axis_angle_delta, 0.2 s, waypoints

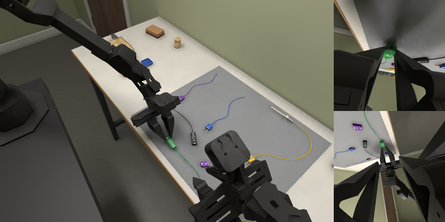R 391 -32 154, 2 73 -68, -100 1 -1, 32. L 427 150 23, 1 -65 -76, 100 1 1, 15. Camera 243 -132 569, 34 52 -78, 83 -56 -1

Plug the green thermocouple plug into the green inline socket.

right position: -0.1 -0.1 0.0; rotation: -0.59 0.70 0.41 0.6
left position: 0.1 0.2 -0.8; rotation: -0.81 0.31 0.50 0.3; gripper: 0.5
